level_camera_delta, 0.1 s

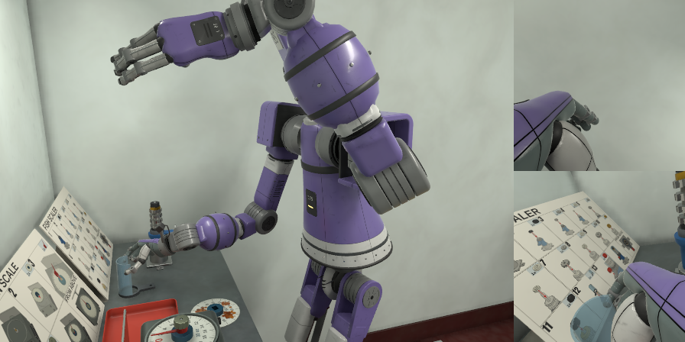R -411 556 1060, -71 58 -40, -49 0 87, 39, tips 15 8 120, 15 81 113, 6 44 67, -10 41 59. L -159 -29 610, -66 40 63, 68 -3 73, 96, tips 15 12 123, 21 -106 124, 4 -106 125, -13 -107 122. Base. Camera 648, 0 24 97, 100 1 0

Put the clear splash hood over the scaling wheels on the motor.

R503490500500500500485t502519497i502485496m500500499r500501498 B500500500
